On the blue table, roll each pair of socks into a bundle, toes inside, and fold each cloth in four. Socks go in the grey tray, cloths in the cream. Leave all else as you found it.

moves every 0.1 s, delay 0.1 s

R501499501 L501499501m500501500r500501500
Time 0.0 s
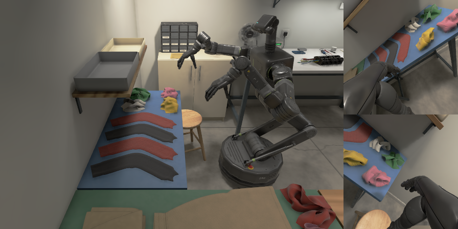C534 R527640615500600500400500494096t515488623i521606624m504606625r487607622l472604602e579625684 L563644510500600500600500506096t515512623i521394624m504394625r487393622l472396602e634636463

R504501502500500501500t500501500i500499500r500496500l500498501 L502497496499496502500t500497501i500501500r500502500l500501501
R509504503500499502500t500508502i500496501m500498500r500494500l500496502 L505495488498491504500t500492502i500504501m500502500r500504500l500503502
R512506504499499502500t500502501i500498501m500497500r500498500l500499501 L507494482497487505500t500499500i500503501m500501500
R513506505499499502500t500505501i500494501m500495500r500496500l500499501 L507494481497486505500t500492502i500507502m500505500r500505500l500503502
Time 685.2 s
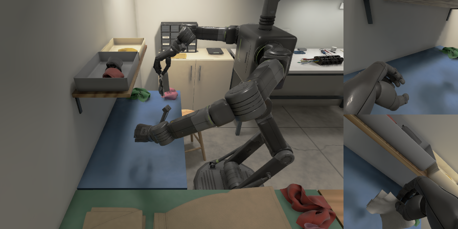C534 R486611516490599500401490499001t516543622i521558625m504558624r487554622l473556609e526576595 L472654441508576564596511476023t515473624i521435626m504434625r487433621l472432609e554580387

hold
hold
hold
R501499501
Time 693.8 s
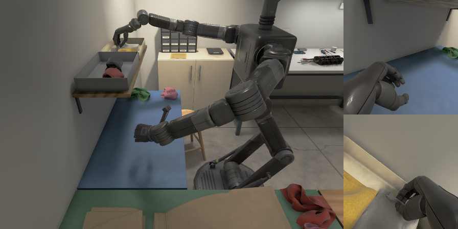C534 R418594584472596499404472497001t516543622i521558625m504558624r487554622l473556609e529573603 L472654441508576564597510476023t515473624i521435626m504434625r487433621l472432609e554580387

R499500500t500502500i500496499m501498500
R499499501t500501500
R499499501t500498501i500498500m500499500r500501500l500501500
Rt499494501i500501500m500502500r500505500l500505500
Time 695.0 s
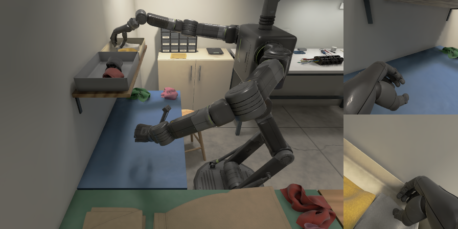C534 R416592584472596499404472497026t515525624i521566625m504566625r487566622l472568609e528571599 L472654441508576564597510476023t515473624i521435626m504434625r487433621l472432609e554580387

R506486501t500501500m500501500
R510480501500500501500t500505500i500501500l500501500e505490508
R511478502
R511478502500500501500t500503500r500501500
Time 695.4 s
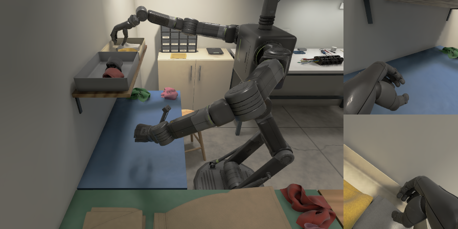C534 R418587584472596499404472497030t515522624i521567625m504567625r487568622l472569609e529569601 L472654441508576564597510476023t515473624i521435626m504434625r487433621l472432609e555580387

R511479501m500501500
R513480501i500501500l500501500
R523483501500500499500
R535486503500500497500m500501500
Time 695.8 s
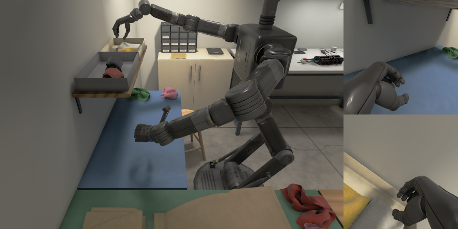C534 R422579584471596499404471497027t515525624i521568625m504568625r487568622l472570609e531566605 L472654441508576564597510476023t515473624i521435626m504434625r487433621l472432609e554580387

R541488504500500496500
R542488504500500495500r500501500
R541489503500500495500e518495521
R540490502499500495500t500499500i500501500m500501500l500501500e519494520
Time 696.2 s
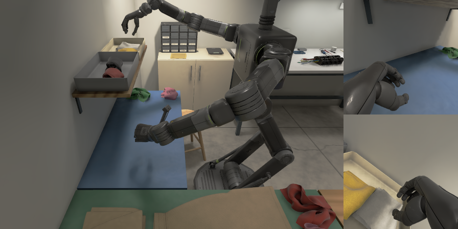C534 R438573585476597500403476497028t515525624i521568625m504569625r487569622l472571609e539565616 L472654442508576564596510476023t515473624i521435626m504434625r487433621l472432609e554580387

R540497502499500494500
R539506503500500494500r500501500
R539509504500500494500
R538510504500500494500t500499500i500501500l500501500
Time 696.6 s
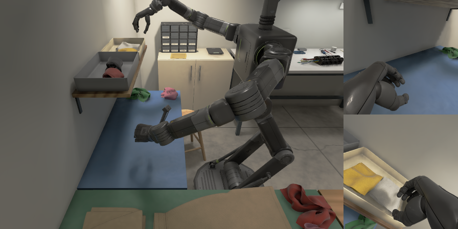C534 R453572586482598499402482498030t515525624i521569625m504569625r487570622l472572609e547565625 L472654442508576564597510476023t515473624i521435626m504434625r487433621l472432609e554580387

R538510504500499494500
R536511504500499494500
R527518504500499495500
R516527503500499496500
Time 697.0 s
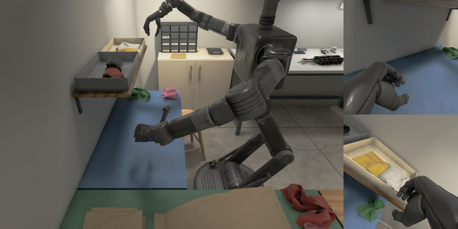C534 R471577588491600500400491497031t515524624i521570625m504570625r487570622l472572609e556567632 L472654442508576564597510476023t515473624i521435626m504434625r487433621l472432609e554580387

R511533503500499496500
R510533504500499497500e514509509
R510532504500499497500e514507508
R511531504500499497500e513507507
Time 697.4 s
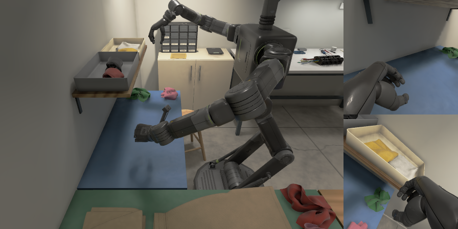C534 R477591590496600500400496496031t515524624i521570625m504570625r487570622l472572609e562571636 L472654442508576564597510476023t515473624i521435626m504434625r487433621l472432609e554580387

R511532503500499497500
R510532503500499498500
R506534504
R502535505
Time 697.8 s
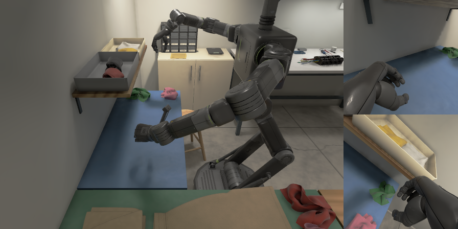C534 R481605591500600500400500494031t515524624i521570625m504570625r487570622l472572609e567575639 L472654442508576564597510476023t515473624i521435626m504434625r487433621l472432609e554580387

R501536504
R501535504
R501535505
R501536505
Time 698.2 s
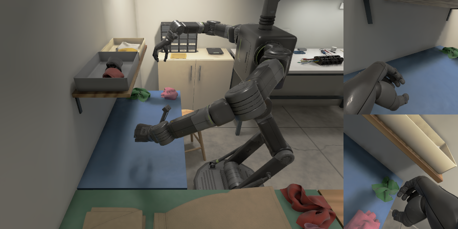C534 R481621593500600500400500494031t515524624i521570625m504570625r487570622l472572609e571579640 L472654442508576564597510476023t515473624i521435626m504434625r487433621l472432609e554580387

R501536505
R501535505
R501535505
R501533504e499505499
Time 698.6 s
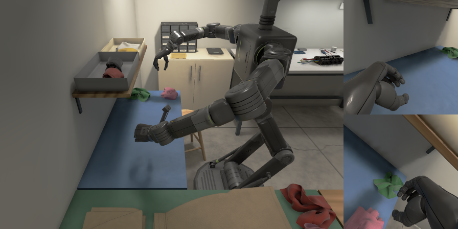C534 R481637595500600500400500494031t515524624i521570625m504570625r487570622l472572609e572583640 L472654442508576564597510476023t515473624i521435626m504434625r487433621l472432609e554580387

R501520502
hold
hold
hold
